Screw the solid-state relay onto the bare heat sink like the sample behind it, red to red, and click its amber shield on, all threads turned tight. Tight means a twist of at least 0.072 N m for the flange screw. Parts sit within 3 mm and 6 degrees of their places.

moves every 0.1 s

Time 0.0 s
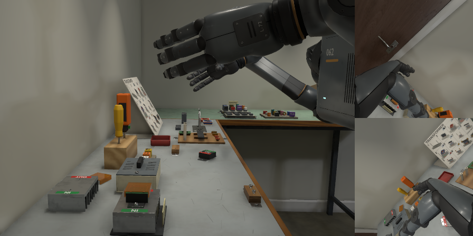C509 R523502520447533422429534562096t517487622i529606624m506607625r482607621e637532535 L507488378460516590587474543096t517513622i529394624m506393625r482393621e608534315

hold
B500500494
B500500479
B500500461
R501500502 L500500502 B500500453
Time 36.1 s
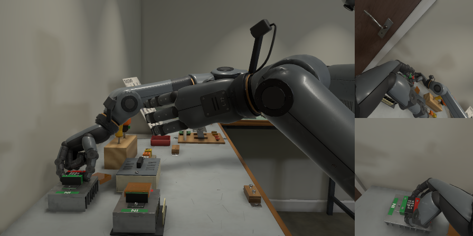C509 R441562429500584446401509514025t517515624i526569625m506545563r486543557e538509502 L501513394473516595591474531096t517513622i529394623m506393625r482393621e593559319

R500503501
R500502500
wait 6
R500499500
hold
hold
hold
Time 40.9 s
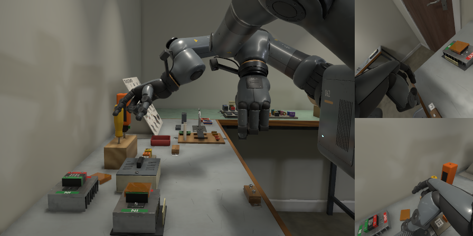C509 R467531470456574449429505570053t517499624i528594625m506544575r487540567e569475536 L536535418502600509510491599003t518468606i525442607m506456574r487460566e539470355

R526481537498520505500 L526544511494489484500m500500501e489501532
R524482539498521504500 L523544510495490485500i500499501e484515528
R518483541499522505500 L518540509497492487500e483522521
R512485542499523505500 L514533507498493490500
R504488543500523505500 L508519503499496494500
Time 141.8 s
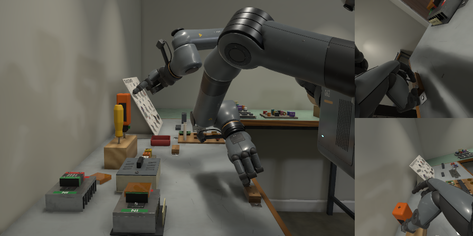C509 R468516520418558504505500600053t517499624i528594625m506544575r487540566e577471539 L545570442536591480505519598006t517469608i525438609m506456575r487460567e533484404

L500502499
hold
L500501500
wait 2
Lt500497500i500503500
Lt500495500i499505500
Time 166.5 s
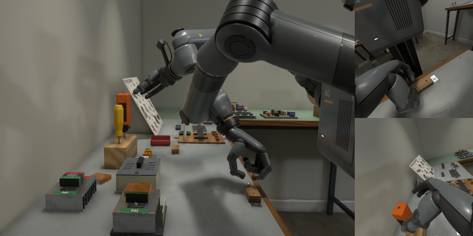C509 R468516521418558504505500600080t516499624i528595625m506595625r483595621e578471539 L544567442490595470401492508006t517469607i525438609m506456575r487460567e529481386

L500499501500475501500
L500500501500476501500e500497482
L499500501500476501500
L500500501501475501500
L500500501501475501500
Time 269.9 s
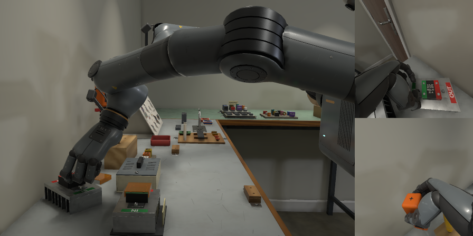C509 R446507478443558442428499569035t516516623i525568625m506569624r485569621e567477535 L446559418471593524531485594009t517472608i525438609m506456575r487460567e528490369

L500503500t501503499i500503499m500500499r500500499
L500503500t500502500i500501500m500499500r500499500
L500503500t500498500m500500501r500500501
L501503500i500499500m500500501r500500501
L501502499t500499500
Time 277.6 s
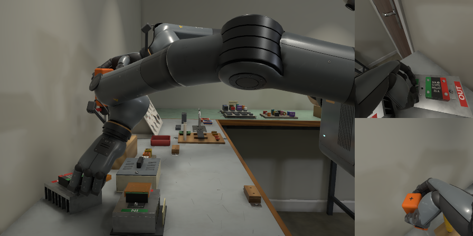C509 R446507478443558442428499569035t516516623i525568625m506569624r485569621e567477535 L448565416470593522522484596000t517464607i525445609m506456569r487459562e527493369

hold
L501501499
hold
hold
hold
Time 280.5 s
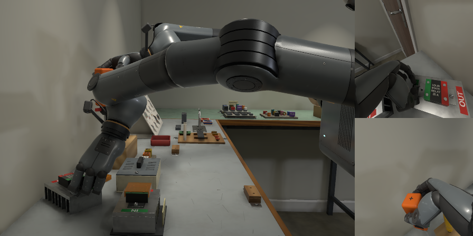C509 R446507478443558442428499569035t517516624i525568625m506568624r485569621e567477535 L448565416467593518510485598002t517467607i525441610m506456569r487459562e526494373

Rt503540487r499496499 L498501501500493500500
hold
L500501500
hold
hold
hold
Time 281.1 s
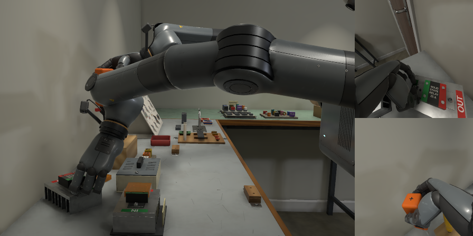C509 R446507478443558442428499569035t516516624i525568625m506569624r485569621e567477535 L447565416466593516504485599002t517467607i525441609m506456569r487459562e526495376

hold
Lt500495500i499504500m500500506r500501505
hold
Li499505500
Lt500501500i500499500
Lt501500499i500501499m500500499r500500499
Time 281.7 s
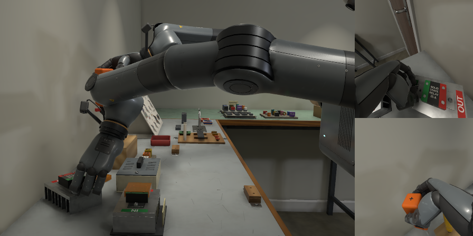C509 R446507478443558442428499569035t516516624i525568625m506569624r485569621e567477535 L447565416466593516504485599000t517464607i525445609m506456575r487460566e526495376

Lm500500497r500500497
Lt501498499
Lt500498500i500502500m500500497r500500497
Lm500500497
Lr500499498
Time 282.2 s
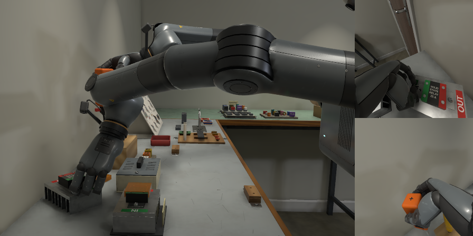C509 R446507478443558442428499569035t516516624i525568625m506569624r485569621e567477535 L447565416466593516504485599000t517464607i525445608m506456571r487460563e526495375

hold
Lm500500499
Rt505540487r499495499 L500499500
L501499500
L502499499
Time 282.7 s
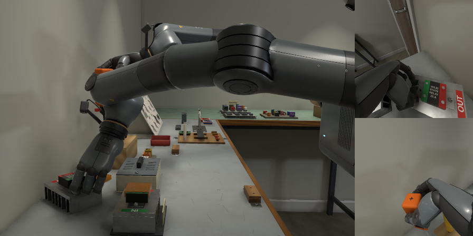C509 R446507478443558442428499569035t516516624i525568625m506569624r485569621e567477535 L447565416466593516504485599000t517464607i525445609m506456569r487459562e526495375

L502499498499500497500
L502499498497500493500
L500499499496500490500
L499499500495500488500
L499499501495500488500
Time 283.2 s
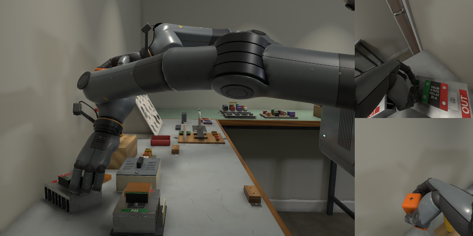C509 R446507478443558442428499569035t516516624i525568625m506569624r485569621e567477535 L448565415477597512502489599000t517464607i525445609m506456569r487459562e526498382

L499500501495500489500
L500500500496500492500
L501500500
L501501500
hold
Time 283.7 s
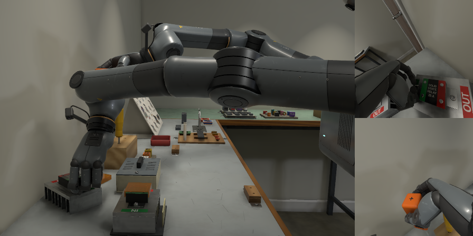C509 R446507478443558442428499569035t516516624i525568625m506569624r485569621e567477535 L448565416492600505501495600000t517464607i525445609m506456569r487459562e526502391

hold
hold
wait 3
Lt500499500i500501500
Lt500501500i500499500
Lt500502500i500498500
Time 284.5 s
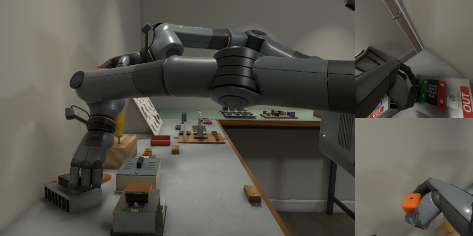C509 R446507478443558442428499569035t516516624i525568625m506569624r485569621e567477535 L448565415491599505501495600000t517464607i525445609m506456569r487459562e526502390

Lt500503500i500498500
Rt506540487r499495499 Lt500503500i500497500
hold
Lt500501500i500497500
hold
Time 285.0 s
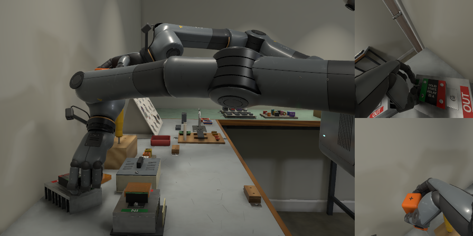C509 R446507478443558442428499569035t517516624i525568625m506568624r485569621e567477535 L448565415491599505501495600003t517467607i525441608m506456569r487459562e526502390

hold
hold
Li500499501
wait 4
Li500500501
hold
hold
L500500499503501504500
L501499499505502509500
L502499499505503511500i500500499
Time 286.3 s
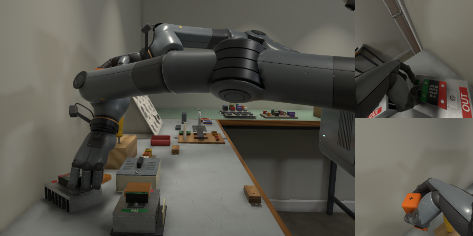C509 R446507478443558442428499569035t517516624i525568625m506568624r485569621e567477535 L448565415483598510504491599003t517467607i525440610m506456569r487459562e526499384

L502500499505503511500i500500499
L501500499505502511500m500500503r500501502
L501499500505502510500i500499500m500500504r500501503
Rt504540488i499478492r499496499 L501499500504502506500m500500505r500501504e502491489
Ri499478492r499496499e500497498 Lr500500503
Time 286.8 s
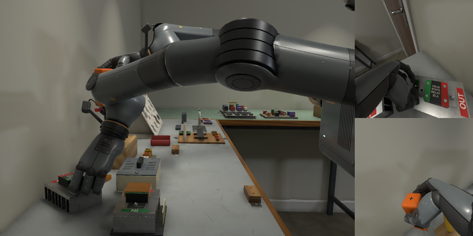C509 R446507478443558442428499569035t517516624i525568625m506568624r485569621e567477535 L448565415468593518510484598003t517467607i525440609m506456573r487460565e526493373

Ri499478492r499496499
Rt504541487r499496499 L501500500m500500501r500500501
Rr499496499
Rr499496499
Rr499495499
Rr499495499
Rr499495499
Rr499495499
Rr499495499 L500499500500499501500
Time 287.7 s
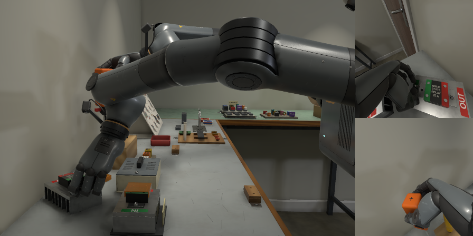C509 R446507478443558442428499569035t516516624i525568625m506569624r485569621e567476535 L448565416468593518510484598003t517467607i525440609m506456575r487460566e527493373

Rr499495499 L500499500499498501500
Rr499495499 L500499500499497501500
Rr499495499 L499499500500496500500
Rr499495499 L499500500500496500500
Rr499495499
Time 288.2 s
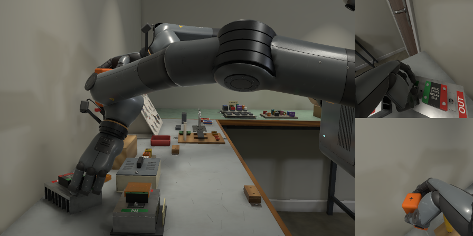C509 R446507478443558442428499569035t516516624i525568625m506569624r485569621e567476535 L447565415466593516504485599003t517467607i525440609m506456575r487460566e526494375

Rr499495499
Ri499479492r499495499
Rr499495499
Ri499479492r499495499
Rr499495499
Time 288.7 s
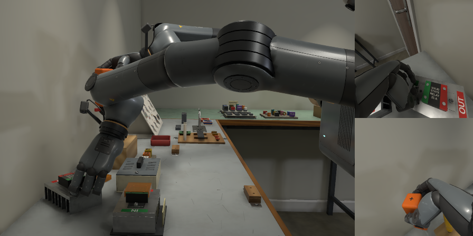C509 R446507478443558442428499569035t516516624i525568624m506569624r485569621e567476535 L447565416466593516504485599003t517467607i525440609m506456575r487460566e526494375

Rr499495499
Rr499495499
Rr499495499
Rr499495499
Rr499495499 Lt501497500i500502500
Rr499495499 Lt501495500i500505500
Rr499495499
Rr499495499 Lt500497500i500505500
Rr499495499 Lt500501500i500500499
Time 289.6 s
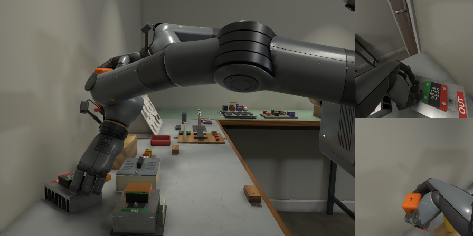C509 R446507478443558442428499569035t516516624i525568624m506569624r485569621e567476535 L447565416466593516504485599000t517464607i525444609m506456575r487460566e526494375

Rr499495499 Lt500500499i500501499m500500498r500500498
Rr499495499 Lm500500497r500500497
Rr499495499 Lt501498499i500502500
Ri499479493r499495499 Lm500500497r500500497
Ri499479493r499495499 Lm500500497r500499498
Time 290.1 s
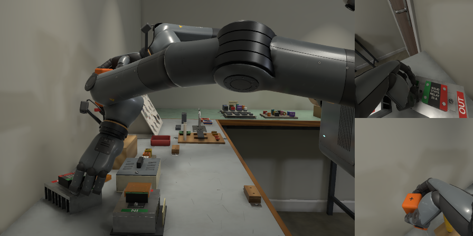C509 R446507478443558442428499569035t516516624i525568624m506569624r485569621e567476535 L447565415466593516504485599000t518464607i525444609m506456572r487460563e526494375

Ri499479493r499495499 Lt500498500i500502499
Rr499495499 Lr500499499
Rr499495499 L501497500
Rr499495499 L501494500
Rr499495499 L501490499
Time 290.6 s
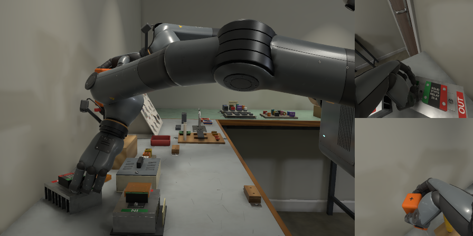C509 R446507478443558442428499569035t517516624i525568624m506569624r485569621e567476535 L447564416466593516504485599000t517463607i525445609m506456569r487459561e526493375

Rr499494499 L502489499
Rr499494499 L501493499
Rt505541487r499494498
Rr499494498
Ri499479493r499494498
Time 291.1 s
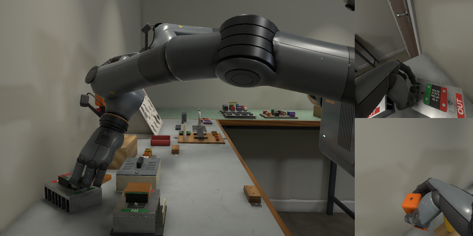C509 R446507478443558442428499569035t517516624i525568624m506568624r485569621e567476535 L448561415466593516504485599000t517463607i525445609m506456569r487459561e527492375

Ri499479493r499495499 L501499500i500502499
Ri499479493r499495499 L501499500
Rr499495499
Rr499495499
Ri499479493r499495499 L500500500500501500500
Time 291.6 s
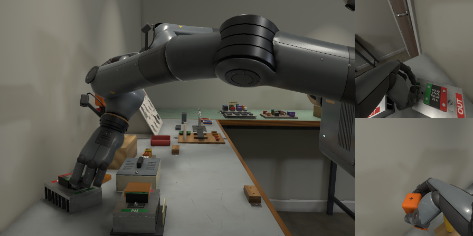C509 R446507478443558442428499569035t517516624i525568624m506568624r485569621e567476535 L448561415466593516504485599000t517463607i525445609m506456569r487459561e527492375

Ri499479493r499495499 L500498500498505499500
Ri499479493r499495499 L500497500496509497500
Ri499479493r499495499 L500496500496513495500
Ri499479493r499495499 L500495501495516494500
Ri499479493r499495498 L500495501494517494500
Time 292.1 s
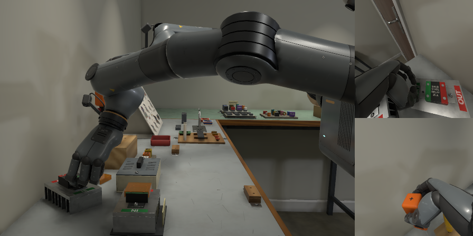C509 R446507478443558442428499569035t517516624i525568624m506568624r485569621e567476535 L448560416476596515522490597000t517463607i525445609m506456569r487459561e527491374

Ri499479493r499495498 L501496501494517493500
R501499500i499479493r499495499 L501496501495517493500
Ri499479493r499496499 L500495501495517494500
Ri499479493r499496499 L500495501495517495500
Ri499479493r499495499 L500495501494516495500
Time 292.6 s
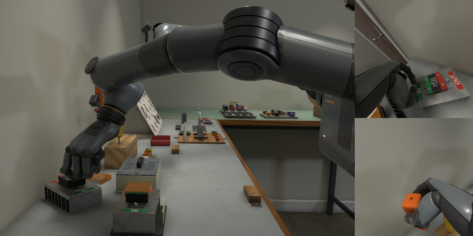C509 R446507478443558442428499569035t517516624i525568624m506569624r485569621e567476535 L448558416492599510551496586000t517463607i525445609m506456569r487459561e527489373

Ri499479493r499495499 L499495501493516496500
Ri499479493r499495499 L499495501494516497500
Ri499479493r499495499 L500497500496510499500
Ri499479493r499495499
Ri499479493r499495499
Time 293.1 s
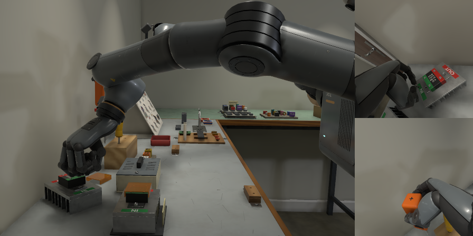C509 R446507478443558442428499569035t517516624i525568624m506568624r485569621e567476535 L448556416497600501568501573000t517463607i525445609m506456569r487459561e528488372

Ri499479493r499495499
Ri499479493r499495499
Ri499479493r499495499
Ri499479493r499495499 L501499500500501500500
Ri499479493r499495499 L500498501497508499500
Ri499479493r499495499 L499498501494514498500
Ri499479493r499495499 L500498501493517498500
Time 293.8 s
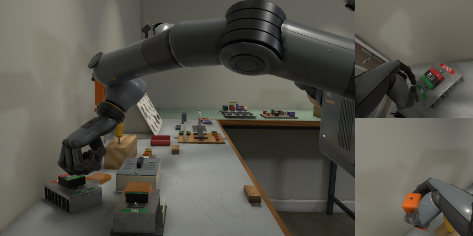C509 R446507478443558442428499569035t517516624i525568624m506568624r485569621e567476535 L448556416499600496578503563000t517463607i525445609m506456569r487459561e528487372

Ri499479493r499495499 L500498501493517498500
Ri499479493r499495499 L499497500493517498500
Ri499479493r499495499 L499497500493517499500
Ri499479493r499495499 L500498501493517500500
Ri499479493r499495499 L500499502493517501500
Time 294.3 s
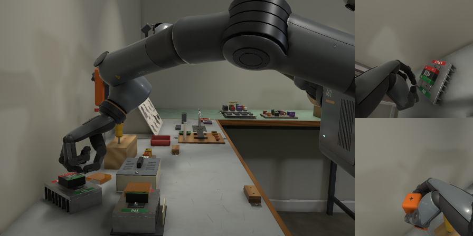C509 R446507478443558442428499569035t517516624i525568624m506568624r485569621e567476535 L447555416498598482594508534000t517463607i525445609m506456569r487459561e529485370

Ri499479493r499495499 L500498501493517502500
Ri499479493r499495499 L500497500493517502500
Ri499479493r499495498 L500497501494518502500
Ri499479493r499495498 L500497501494517502500
Ri499479493r499495499 L501497501494517503500
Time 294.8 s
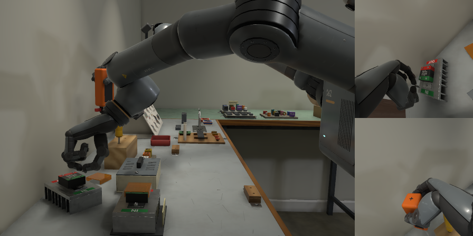C509 R446507478443558442428499569035t517516624i525568624m506568624r485569621e567476535 L446554417486595472599514500000t517463607i525445609m506456569r487459561e531482365

Ri499479493r499496499 L501497501494517503500
Ri499479493r499496499 L500498501494517503500
Ri499479493r499495499 L500498500494517503500
Ri499479493r499495499 L501499500495518504500
Ri499479493r499495499 L501499500496518505500
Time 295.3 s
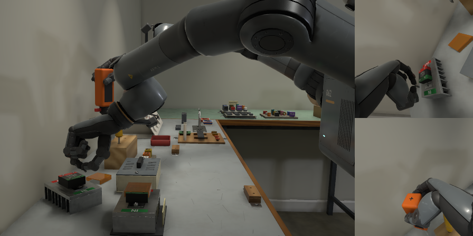C509 R446507478443558442428499569035t517516624i525568624m506568624r485569621e567476535 L446553417470590468592519466000t517463607i525445609m506456569r487459561e533480359

Ri499479493r499495499 L501499501497518505500
Ri499479493r499495499 L500499501497517505500
Ri499479493r499495499 L500500500497517505500
Ri499479493r499495499 L501500500497518505500e505497489
Ri499479493r499495499 L501500500497518505500
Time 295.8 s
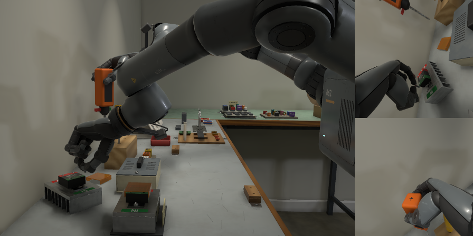C509 R446507478443558442428499569035t517516624i525568624m506568624r485569621e567476535 L445552418452584475573523436000t517463607i525445609m506456569r487459561e536479352

Ri499479493r499495499 L500499500497516505500
Ri499479493r499495499 L500500500498510503500
Ri499479493r499495499
Ri499479493r499495499
Ri499479493r499495499 L501500500
Ri499479493r499495499
Ri499479493r499495499
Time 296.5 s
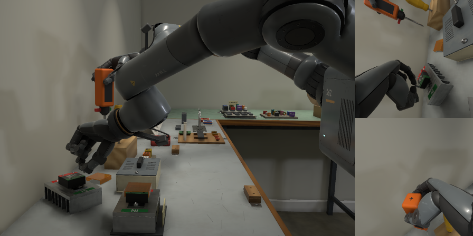C509 R446507478443558442428499569035t517516624i525568624m506568624r485569621e567476535 L445552418446582479564524427000t517463607i525445609m506456569r487459561e537479349

Ri499479493r499495499 L500499500500501500500
Ri499479493r499495499 L500499500500505501500
Ri499479493r499495499 L500499500501510502500
Ri499479493r499495498 L501501500502514503500
Ri499479493r499495498 L500501500502516504500e504493500
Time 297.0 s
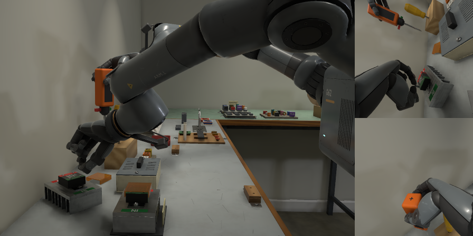C509 R446507478443558442428499569035t517516624i525568624m506568624r485569621e567476535 L444552418442580488553526419000t517463607i525445609m506456569r487459561e538479347

Ri499479493r499495499 L499501500502517504500
Ri499479493r499496499 L498499500502517504500
Ri499479493r499496499 L499499500502517504500e500491511
Ri499479493r499495499 L499499500502517504500
Ri499479493r499495499 L499500499502517504500
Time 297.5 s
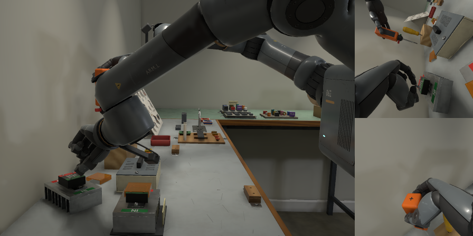C509 R446507479443558442428499569035t517516624i525568624m506568624r485569621e567476535 L443552419435575511522532408000t517463607i525445609m506456569r487459561e539474352

Ri499479493r499495499 L499501500502517504500
Ri499479493r499495499 L499502501502517504500
Ri499479493r499495499 L499501501502517504500
Ri499479493r499495499 L500502500502517504500
Ri499479493r499495499 L500504500502517504500
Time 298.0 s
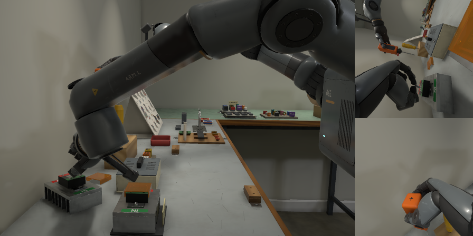C509 R446507478443558442428499569035t517516624i525568624m506568624r485569621e567476535 L443553420437570534489535407000t517463607i525445609m506456569r487459561e535480353

Ri499479493r499495499 L500505500502517504500
Ri499479493r499495499 L500505500503517504500t501498499
Ri499479493r499495499 L500505500502518505500i500501500
Ri499479493r499495499 L500505500502517504500t500499500i500501500
Ri499479493r499495499 L500507501502512503500t500497501i500503501m500500506r500501505
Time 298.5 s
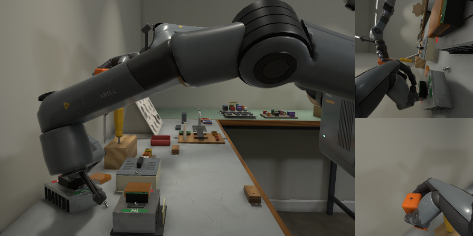C509 R446507478443558442428499569035t517516624i525568624m506568624r485569621e567476535 L443556421445564554459535416000t518461607i525447608m506456569r487459561e529492358

Ri499479493r499495499 L500509501501507502500
Ri499479493r499495499 L501506500t500501500i500499500
Ri499479493r499495499 Lt500498499i500503499m500500499r500500501
Ri499479493r499495499 Li500503498m500500497r500500498
Ri499479493r499495499 Lt500497499r500500497
